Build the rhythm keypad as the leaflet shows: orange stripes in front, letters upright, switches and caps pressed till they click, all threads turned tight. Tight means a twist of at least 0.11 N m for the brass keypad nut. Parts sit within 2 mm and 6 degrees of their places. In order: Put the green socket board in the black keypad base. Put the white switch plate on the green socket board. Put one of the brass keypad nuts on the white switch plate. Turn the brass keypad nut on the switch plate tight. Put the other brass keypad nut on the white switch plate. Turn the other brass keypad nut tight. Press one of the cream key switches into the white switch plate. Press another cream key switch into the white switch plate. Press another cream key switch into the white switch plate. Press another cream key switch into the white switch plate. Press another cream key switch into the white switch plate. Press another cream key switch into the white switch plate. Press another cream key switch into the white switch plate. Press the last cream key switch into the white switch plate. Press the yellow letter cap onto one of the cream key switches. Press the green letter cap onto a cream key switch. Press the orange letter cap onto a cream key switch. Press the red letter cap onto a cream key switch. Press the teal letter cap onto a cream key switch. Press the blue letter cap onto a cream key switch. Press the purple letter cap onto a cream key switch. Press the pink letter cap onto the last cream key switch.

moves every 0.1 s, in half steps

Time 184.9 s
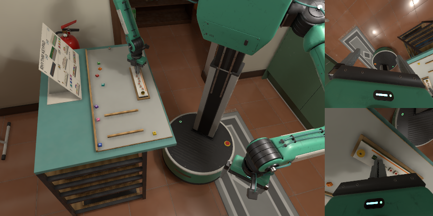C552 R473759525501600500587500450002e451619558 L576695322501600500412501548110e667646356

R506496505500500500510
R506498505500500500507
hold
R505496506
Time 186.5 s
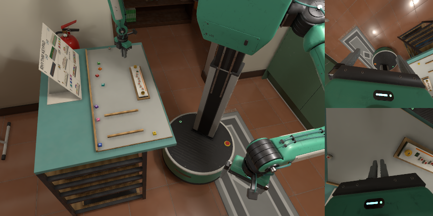C552 R449751555499600500575501434009e446602552 L576696322501600500412501548110e667646356

R489500527500504500500
R491500521498504499500
R496502515498504499500
R500502513498504499500
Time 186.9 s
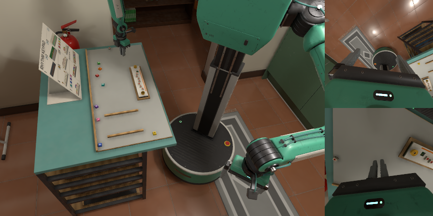C552 R447751559500600500573500432009e448602554 L576696322501600500412501548110e667646356

R503502515498504499500
R501502518
R498502519498504499500
R492500524500506497500 Le461508495
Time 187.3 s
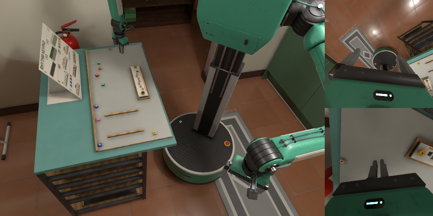C552 R444751565500600500571500430009e448602555 L576695322501600500412501548110e667646356

R477500540500508497500
R465500562500512500500
R452496586502516501500
R450500592499518502500
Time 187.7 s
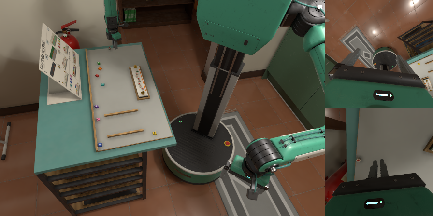C552 R430751579500600500564500423009e448606554 L576696322501600500412501548110e667647356

R449510587499516502500
R454524573499514502500
R470534550500510503500
R489534524
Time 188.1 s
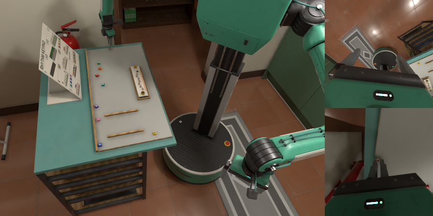C552 R420757593499600500557500418009e449618556 L576695322501600500412501548110e667647356

R501526508
hold
hold
hold
hold
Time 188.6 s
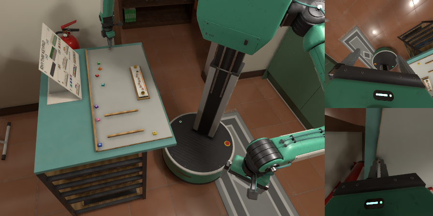C552 R420759593499600500557501418009e450622556 L576696322501600500412501548110e667647356

hold
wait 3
R507506500497502500500
R506512499
R507516500
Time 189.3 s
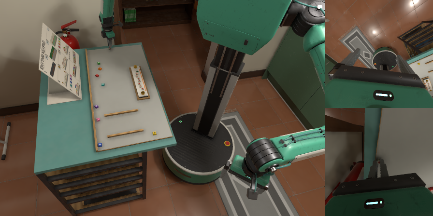C552 R420761593499600499556500417009e451624556 L576696322501600500412501548110e667647356

R507514500
R507508500
R509504502499500502491
hold
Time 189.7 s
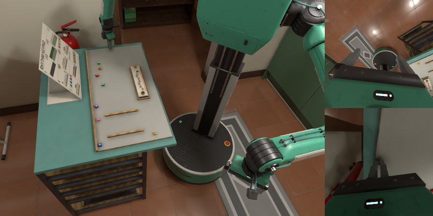C552 R419763593499600499556500417004e451626556 L576696322501600500412501548110e667647356

hold
R509502502500500500500
R509500502
R509488502
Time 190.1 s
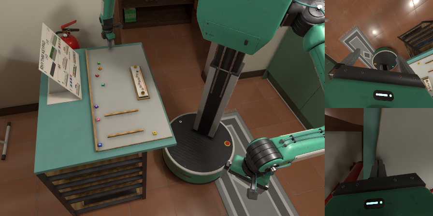C552 R419763593498600499556500417002e451626556 L576696322501600500412501548110e667647356

R512468497
R526446482500496500500
R546438462498492499500
R565456441498488499500
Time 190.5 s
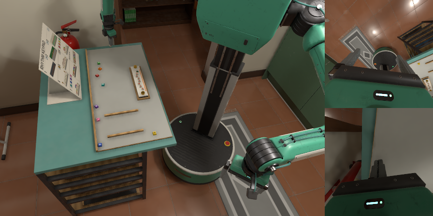C552 R424753588499600500558501419002e448612555 L576695322501600500412501548110e667647356

R580484425498484499500
R586498420497482500500
R585500422496482499500
R572500439496486499500
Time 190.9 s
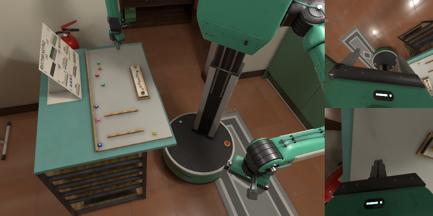C552 R439751571500600499568499427002e448603554 L576696322501600500412501548110e667647356

R556500460497490500500
R547500468499492502500
R543502467499494502500
R540502468500494500500
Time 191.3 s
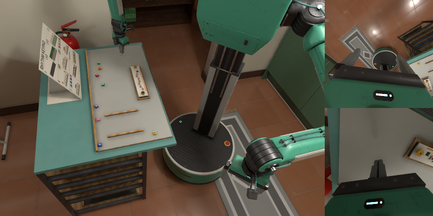C552 R445751564500600498572499431002e448602554 L576695322501600500412501548110e667647356

R534500468502494501500
R532500471502494504500
R539502465500494503500
R541500466502492501500
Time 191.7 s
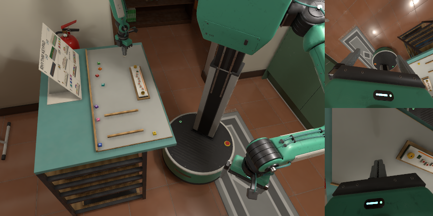C552 R451751557499600499575500434002e447602553 L576696322501600500412501548110e667647356

R537500468503492500500
R538500466501490498500
R552500452500486500500
R569498437500484500500
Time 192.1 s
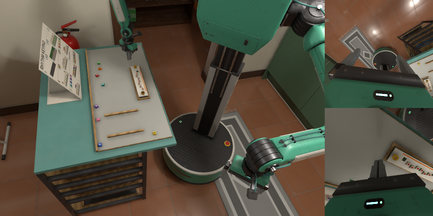C552 R460751546499600500580501441002e446604551 L576696322501600500412501548110e667647356

R574504433501484498500
R567512438500484500500
R548520461500490500500
R527524485500496500500
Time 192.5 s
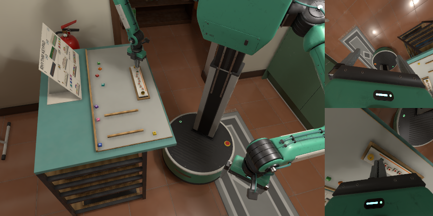C552 R472754532499600500586501449002e448612554 L576696322501600500412501548110e667647356

R512518497498498499500
hold
hold
hold
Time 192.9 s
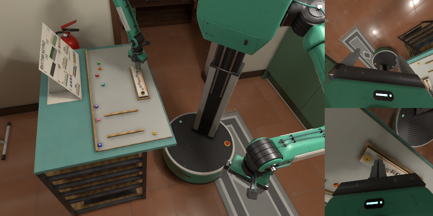C552 R473756531500600499586500450002e448614555 L576695322501600500412501548110e667647356

hold
R505500506502500501500
hold
hold
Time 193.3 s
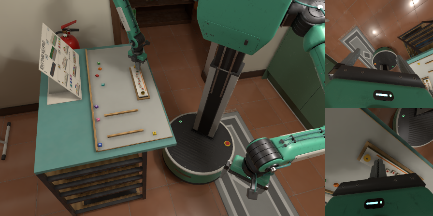C552 R473756531500600500586500450002e449614555 L576696322501600500412501548110e667647356

hold
R505500506500498503500
R502502507501498506500
R504504505
